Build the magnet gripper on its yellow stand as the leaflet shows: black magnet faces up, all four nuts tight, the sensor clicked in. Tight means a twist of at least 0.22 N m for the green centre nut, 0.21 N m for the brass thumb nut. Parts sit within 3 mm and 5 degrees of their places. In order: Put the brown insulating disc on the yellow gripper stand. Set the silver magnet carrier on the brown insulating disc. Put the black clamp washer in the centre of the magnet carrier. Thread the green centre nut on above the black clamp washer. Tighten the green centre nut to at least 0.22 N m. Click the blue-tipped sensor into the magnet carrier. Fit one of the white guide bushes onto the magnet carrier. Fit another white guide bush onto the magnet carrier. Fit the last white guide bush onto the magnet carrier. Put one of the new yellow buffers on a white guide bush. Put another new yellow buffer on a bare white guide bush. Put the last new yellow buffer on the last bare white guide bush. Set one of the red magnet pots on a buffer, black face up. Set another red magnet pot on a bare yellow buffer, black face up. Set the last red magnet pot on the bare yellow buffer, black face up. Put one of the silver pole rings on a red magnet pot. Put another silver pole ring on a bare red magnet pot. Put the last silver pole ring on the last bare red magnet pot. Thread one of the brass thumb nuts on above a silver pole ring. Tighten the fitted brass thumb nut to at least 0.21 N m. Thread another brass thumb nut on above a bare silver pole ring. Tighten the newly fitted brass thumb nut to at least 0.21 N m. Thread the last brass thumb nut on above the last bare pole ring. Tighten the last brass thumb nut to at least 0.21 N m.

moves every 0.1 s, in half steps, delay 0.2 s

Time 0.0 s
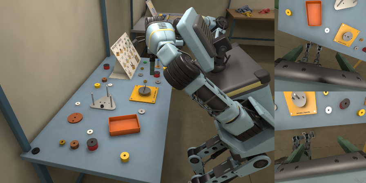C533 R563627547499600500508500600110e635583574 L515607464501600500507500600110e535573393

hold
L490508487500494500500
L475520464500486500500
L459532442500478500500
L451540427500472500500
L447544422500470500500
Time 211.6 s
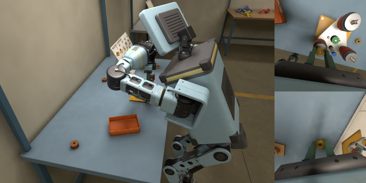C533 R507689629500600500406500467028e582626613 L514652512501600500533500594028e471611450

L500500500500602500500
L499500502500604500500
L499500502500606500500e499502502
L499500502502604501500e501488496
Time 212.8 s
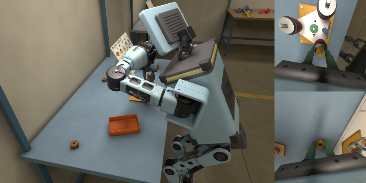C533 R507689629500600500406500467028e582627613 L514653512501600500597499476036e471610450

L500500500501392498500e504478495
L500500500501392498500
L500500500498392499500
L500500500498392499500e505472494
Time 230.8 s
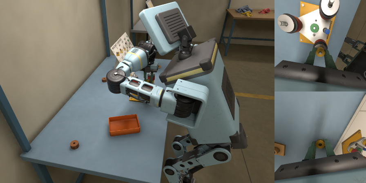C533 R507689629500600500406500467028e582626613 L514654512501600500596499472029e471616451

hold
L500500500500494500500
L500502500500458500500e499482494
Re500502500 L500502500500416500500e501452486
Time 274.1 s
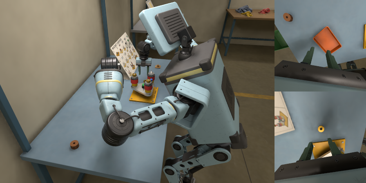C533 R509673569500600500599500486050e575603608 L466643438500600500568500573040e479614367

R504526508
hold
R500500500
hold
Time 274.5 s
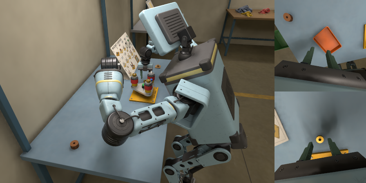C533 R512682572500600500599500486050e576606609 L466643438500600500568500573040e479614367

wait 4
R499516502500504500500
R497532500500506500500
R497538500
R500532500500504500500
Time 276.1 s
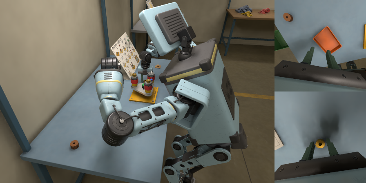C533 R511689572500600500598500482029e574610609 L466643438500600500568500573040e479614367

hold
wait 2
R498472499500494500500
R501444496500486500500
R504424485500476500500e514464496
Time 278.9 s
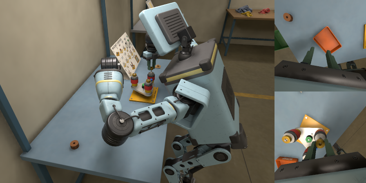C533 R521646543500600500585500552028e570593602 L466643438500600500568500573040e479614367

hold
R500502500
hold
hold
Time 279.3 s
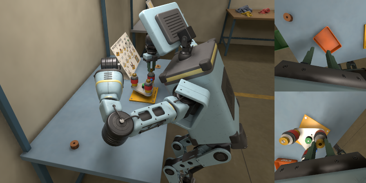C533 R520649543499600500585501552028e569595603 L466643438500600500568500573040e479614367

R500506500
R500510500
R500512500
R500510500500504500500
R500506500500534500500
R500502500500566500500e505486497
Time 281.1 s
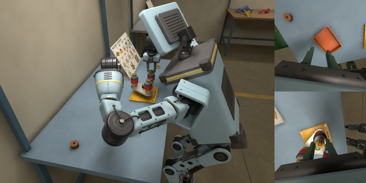C533 R520651543500600500599500486036e570592602 L466643438500600500568500573040e479614367

R500500500500390500500e495518506
R500500500500390500500
R500500500500392500500
R500500500500392500500e495520506
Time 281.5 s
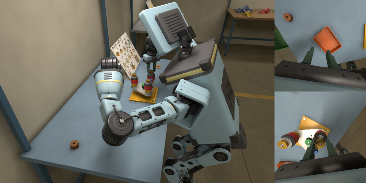C533 R520651543499600500578501563036e568597603 L466643438500600500568500573040e479614367

R500500500500390500500
R500500500500390500500e495516503
R498502499500392500500
R500500500500392500500
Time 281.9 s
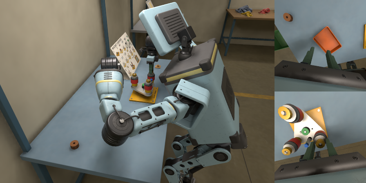C533 R521651543499600500507500600036e567601605 L466643438500600500568500573040e479614367

R500500500500390500500e494512501
R500500500500392500500
R500500500502390501500
R500502500500390500500
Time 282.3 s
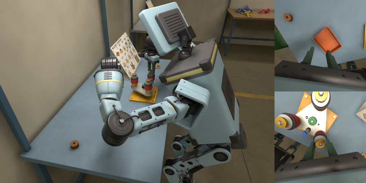C533 R520651543499600499432500574036e566604605 L466643438500600500568500573040e479613367

R500500500500390500500e491516498
R500500500500390500500
R500500500502392501500e494514501
R500500500502392501500
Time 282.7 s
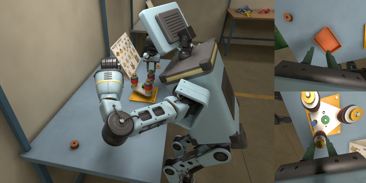C533 R520651543499600499400499500036e564609605 L466643438500600500568500573040e479614367

R498500499500392500500e491514498
R500500500500390500500
R500500500500390500500e496516502
R500500500500398500481
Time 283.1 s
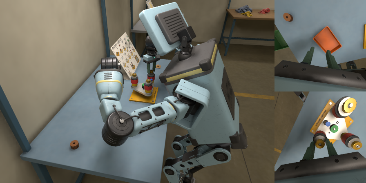C533 R520651543499600500425499434036e563611605 L466643438500600500568500573040e479613367

R500500500500438500500
R500500500500476500500
hold
hold
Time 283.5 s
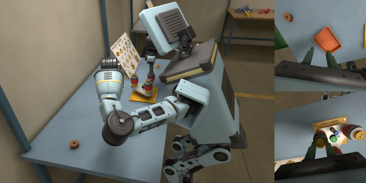C533 R520651543499600500484500401029e562615605 L466643438500600500568500573040e479613367

hold
hold
R498500499500546500500e504490501
R498500499500592500500
R498500499500610500500e506482499
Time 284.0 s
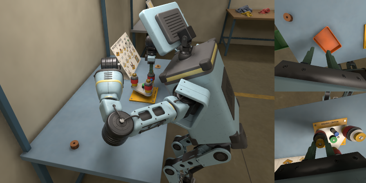C533 R520651543499600500481500402028e562615605 L466643438500600500568500573040e479613367

R498500499500612500500
R498502499500612500500e505478497
R498502499500612500500
R498502499500610500500
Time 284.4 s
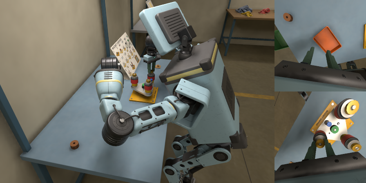C533 R520651543499600500411499454028e564610605 L466643438500600500568500573040e479613367

R498502499500610500500e506484499
R498502499500612500500
R498502499500612500500
R498502499500612500500e507480498
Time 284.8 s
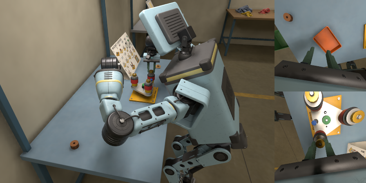C533 R520651543499600500403499524028e565607605 L466643438500600500568500573040e479614367

R498502499500612500500
R498502499500612500500
R498502499500610500500e507480498
R498502499500610500500
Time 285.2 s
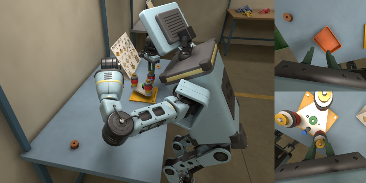C533 R521651543499600500452500588028e566604605 L466643438500600500568500573040e479614367

R498502499500612500500
R498502499500612500500e507480495
R498502499500612500500
R498502499500610500500
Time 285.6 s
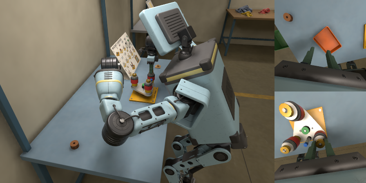C533 R520651543500600500531500595028e567600604 L466643438500600500568500573040e479613367

R500502500500610500500e507480495
R500502500500610500500
R500502500500612500500
R500502500500610500500e506478492
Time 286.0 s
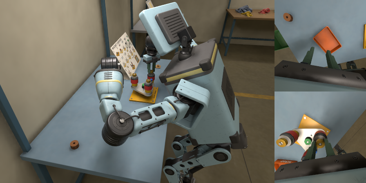C533 R520651543499600500595501532028e569595603 L466643438500600500568500573040e479613367

R500502500500602500510
R500502500500564500508
R500502500500524500500
hold
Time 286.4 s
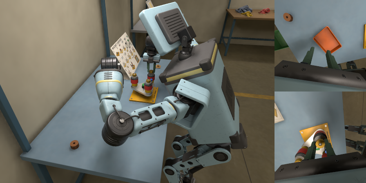C533 R520652543499600500595501467037e570591602 L466643438500600500568500573040e479613367

R500498500500492500500
R500498500500454500500
R500500500500412500500e495514503
R499502502500394500500
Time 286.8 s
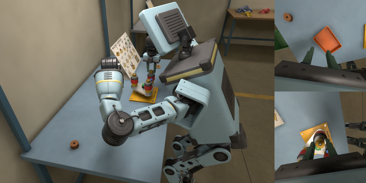C533 R520651543499600500595501469036e570591602 L466643438500600500568500573040e479613367

R500500500500392500500
R500500500500390500500e495518506
R500500500500390500500
R500500500500390500500
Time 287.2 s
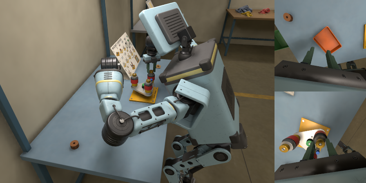C533 R520652543499600500584501554036e569596603 L466643438500600500568500573040e479614367

R500500500500392500500e493516502
R498500499500392500500
R500500500500390500500
R500500500500390500500e495516503
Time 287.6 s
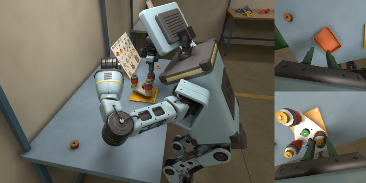C533 R520651543499600500528501596036e568599604 L466643438500600500568500573040e479614367

R500500500500390500500
R500500500502390501500
R500502500500390500500e494514501
R500500500500392500500
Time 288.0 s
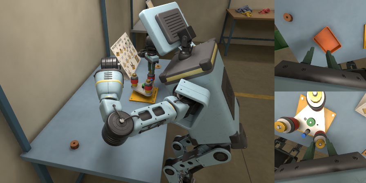C533 R520651543499600500448500586036e566603605 L466643438500600500568500573040e479613367

R500500500500392500500
R500500500500390500500
R498500499500390500500e491512498
R498500499502390501500
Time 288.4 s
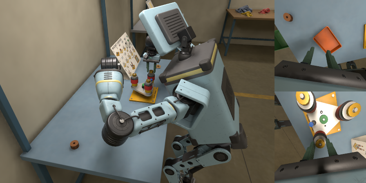C533 R520652543499600500402500521036e565607605 L466643438500600500568500573040e479614367

R500500500502392501500
R500500500500392500500e494516501
R500500500500390500500
R500500500500390500500
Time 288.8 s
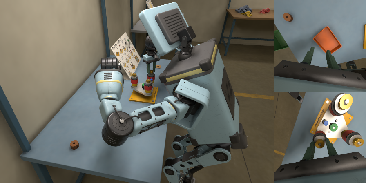C533 R520651543499600500418499442036e563611605 L466643438500600500568500573040e479614367

R500500500500398500481e497510500
R500500500500436500500
R500500497500478500500
hold
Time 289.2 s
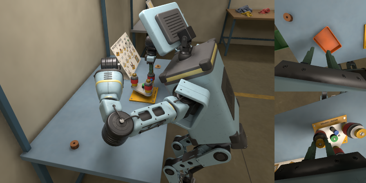C533 R520651543499600500481500402029e562614606 L466643438500600500568500573040e479614367

hold
R500500497500546500500
R500500497500592500500
R500500497500610500500
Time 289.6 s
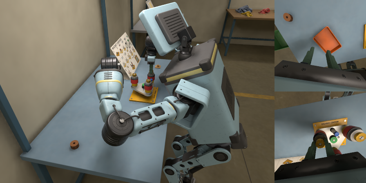C533 R520651543500600500472500404028e562614605 L466643438500600500568500573040e479614367

R500500497500612500500e509480502
R500500497500612500500
R500500497500612500500
R500500497500610500500e506484499
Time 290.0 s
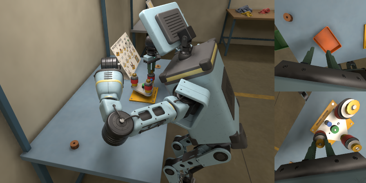C533 R520652543500600500416500445028e563611605 L466643438500600500568500573040e479613367

R500500497500612500500
R500500497500612500500e508478499
R498500499500612500500
R498500499500612500500
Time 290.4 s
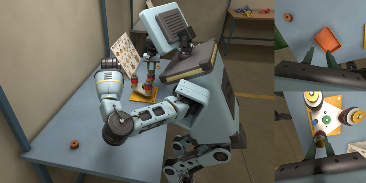C533 R521652543500600500403500524028e564608605 L466643438500600500568500573040e479614367

R498500499500612500500e505482497
R498500499500612500500
R498500499500612500500
R498500499500612500500e507476495
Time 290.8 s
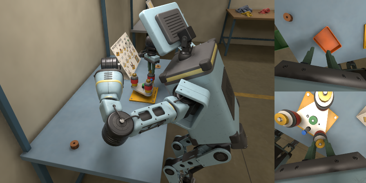C533 R521652543500600500451500587028e566604605 L466643438500600500568500573040e479614367

R498500499500610500500
R498500499500610500500
R498500499500612500500
R498500499500610500500e505478494
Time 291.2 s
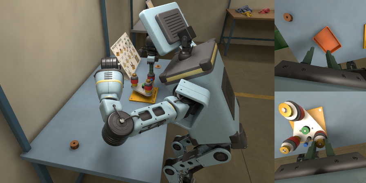C533 R521652543499600500541501591028e568599604 L466643438500600500568500573040e479614367

R498500499500608500500
R500500500500610500500
R500500500500610500500e506478492
R500500500500608500500
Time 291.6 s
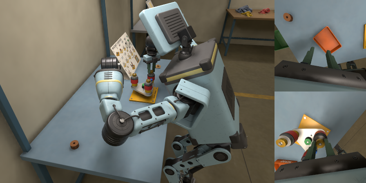C533 R520652543499600500591501541028e569596603 L466643438500600500568500573040e479613367

R500502500500602500510
R500500500500564500508
R500500500500524500500
hold
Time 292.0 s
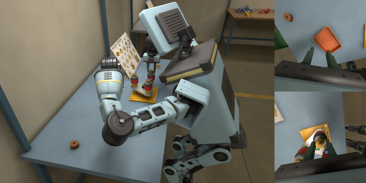C533 R520652543499600500595501468037e570592602 L466643438500600500568500573040e479613367

R500500500500492500500
R499500502500456500500e500502500
R499500502500418500500
R500500500500400500500
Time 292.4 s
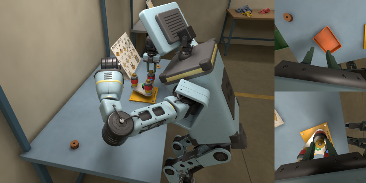C533 R520652543499600500595501469036e570592602 L466643438500600500568500573040e479613367

R500500500500396500500e493518505
R500500500500394500500
R500500500500396500500
R500500500500398500500e495514503
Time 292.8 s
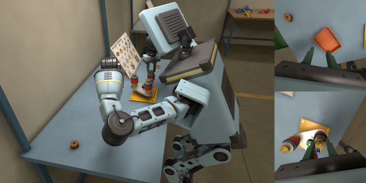C533 R520652543499600500586501551036e569596603 L466643438500600500568500573040e479614367

R500500500500398500500
R500500500500396500500
R500502500500396500500
R500500500500396500500e494512501
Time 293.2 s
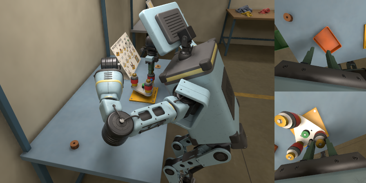C533 R520652543499600500536501593036e568599604 L466643438500600500568500573040e479613367

R498500499500396500500
R500500500502396501500
R500500500502396501500
R500500500500398500500e496512502
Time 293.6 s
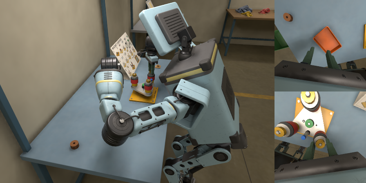C533 R520652543499600499459500591036e567603605 L466643438500600500568500573040e479614367

R501500498501398498500
R500500500500396500500
R500502500500396500500e494516501
R500500500500396500500
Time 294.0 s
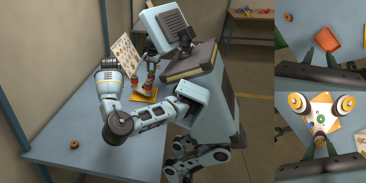C533 R520652543499600500407499537036e565606605 L466643438500600500568500573040e479613367

R500500500500396500500
R500500500500396500500e496514502
R498500499500396500500
R500500500502398501500
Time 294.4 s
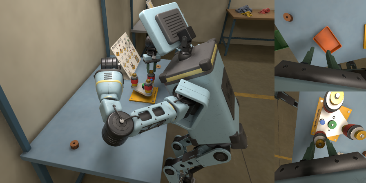C533 R520652543500600499412499452036e564611606 L466643438500600500568500573040e479614367

R500500500500398500500e494510498
R500500500500396500500
R500500500500396500500
R500500500500396500500
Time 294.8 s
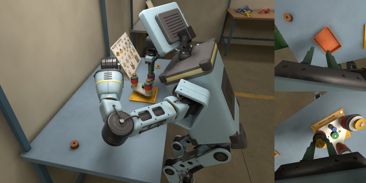C533 R520652543500600500462500407036e563613605 L466643438500600500568500573040e479614367

R500500500500404500481e496510499
R500500500500440500500
R501500498500478500500
hold
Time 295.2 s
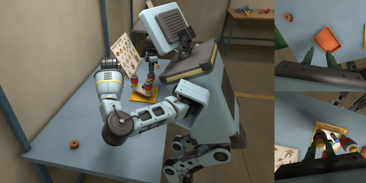C533 R520652543499600500532500405029e561616605 L466643438500600500568500573040e479614367

hold
R500500497500544500500
R500500497500586500500
R501500498499604502500e506486502
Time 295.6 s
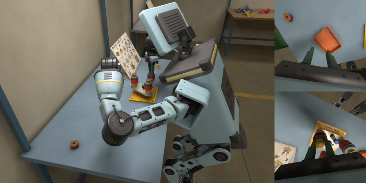C533 R520652543500600500525500403028e561616605 L466643438500600500568500573040e479614367

R501502498500606500500
R500502497500606500500e507480501
R500502497500606500500
R500502497500606500500
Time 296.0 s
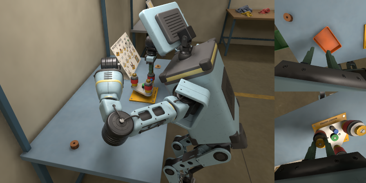C533 R520652543499600500450500413028e563613606 L466643438500600500568500573040e479614367

R500502497499606502500e509486502
R500502497499606502500
R500502497500606500500
R500502497499606502500e508480499
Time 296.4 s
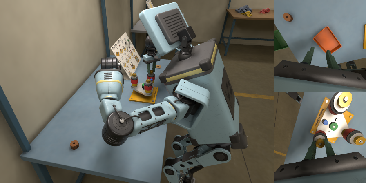C533 R520652543499600500404499473028e564610605 L466643438500600500568500573040e479614367

R500502497499606502500
R500502497500606500500
R500502497500606500500
R498502499499604502500e508484499
